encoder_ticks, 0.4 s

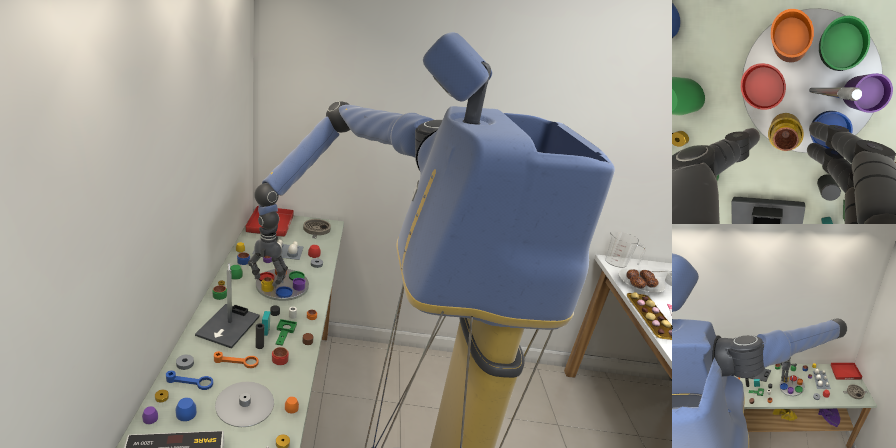R joints 81 62 -120 103 -53 -12 -33, 610 -480 846, 1 0 -100, -94 33 0, 63, tips 0 -43 177, 15 42 178, -15 42 179. Torso joints 923. Base. Camera 406 1218 1979, -3 -89 -46, -100 -1 8
2970,2749,678,3215,1446,1906,1675,63,0,-43,177,15,42,178,-15,42,179,923,0,0,2048

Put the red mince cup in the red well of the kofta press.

2983,2758,686,3231,1426,1908,1685,64,0,-44,177,15,43,179,-15,43,179,923,0,0,2048
